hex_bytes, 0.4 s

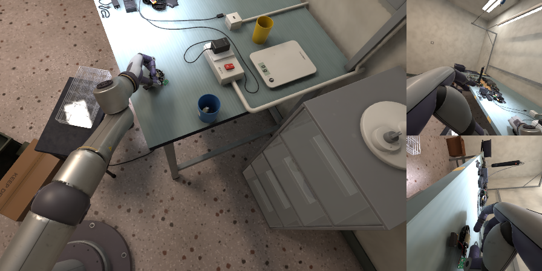R -122 681 514, 66 66 36, -35 -15 92, 8, tips 17 30 113, 25 72 114, 5 37 98, -11 31 88. L -466 403 208, 66 52 54, 44 33 -84, 106, tips 17 12 136, 28 -115 137, 5 -116 138, -18 -116 134. Camera 1456, 6 92 38, 100 -6 0

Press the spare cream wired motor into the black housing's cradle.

7E480681981F7D1828FF180083F7F37F37BF801800800800800800800800800800800800800000800800800800800800800800800800800800
